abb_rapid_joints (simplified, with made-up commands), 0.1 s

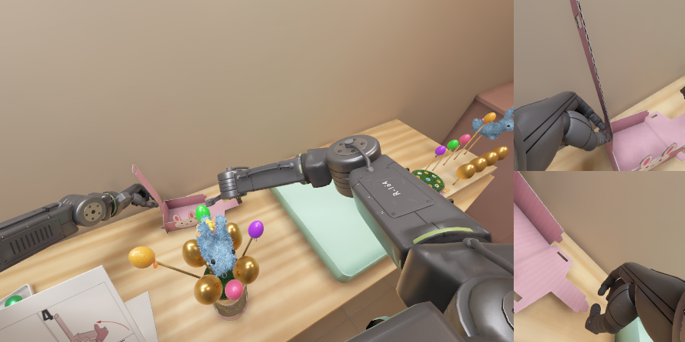R joints 74 25 -109 79 35 -64 81, 601 -143 55, -2 -22 -97, 100 -10 0, 7, tips 14 25 90, 15 53 92, 6 36 62, -8 34 55, -18 33 50. L joints 75 37 -105 74 94 -14 37, 626 109 108, -6 -57 -82, -99 10 0, 0, tips 13 -31 105, 13 -48 106, 5 -37 62, -9 -34 55, -18 -33 50. Torso joints 758. Base. Head -21 46. Camera 131 -28 669, 65 -25 -72, -36 -93 0
T_ROB_R: MoveAbsJ [74.0,24.6,-108.6,78.7,35.3,-63.8,81.1], v10, fine, tool0;
T_ROB_R: g_MoveTo 7.3;
T_ROB_R: Set_thumb [14.5,24.6,90.5];
T_ROB_R: Set_index [15.0,52.6,92.0];
T_ROB_R: Set_middle [5.5,36.4,62.3];
T_ROB_R: Set_ring [-8.2,33.6,55.2];
T_ROB_R: Set_little [-18.0,32.9,50.3];
T_ROB_L: MoveAbsJ [74.7,37.0,-105.3,73.8,94.5,-14.2,37.2], v10, fine, tool0;
T_ROB_L: g_MoveTo 0.0;
T_ROB_L: Set_thumb [12.6,-30.8,104.7];
T_ROB_L: Set_index [13.3,-47.7,105.7];
T_ROB_L: Set_middle [5.4,-36.7,62.0];
T_ROB_L: Set_ring [-8.8,-33.8,55.3];
T_ROB_L: Set_little [-18.2,-32.8,50.4];
Set_torso [757.5];
Set_base [0.0,0.0,0.0];
Set_head [-21.0,45.6];

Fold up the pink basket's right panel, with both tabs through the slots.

T_ROB_R: MoveAbsJ [70.0,31.2,-106.4,79.1,32.6,-51.2,84.1], v300, fine, tool0;
T_ROB_R: g_MoveTo 1.6;
T_ROB_R: Set_thumb [14.4,29.0,90.5];
T_ROB_R: Set_index [15.4,48.8,92.0];
T_ROB_R: Set_middle [5.5,36.3,61.9];
T_ROB_R: Set_ring [-8.2,33.5,55.3];
T_ROB_R: Set_little [-18.0,33.1,49.8];
T_ROB_L: MoveAbsJ [74.7,37.0,-105.3,73.7,94.5,-14.2,37.2], v10, fine, tool0;
T_ROB_L: g_MoveTo 0.6;
T_ROB_L: Set_thumb [12.7,-31.2,104.7];
T_ROB_L: Set_index [13.2,-47.7,105.7];
T_ROB_L: Set_middle [5.3,-36.7,61.9];
T_ROB_L: Set_little [-17.4,-32.8,50.4];
Set_base [0.0,-0.1,0.0];
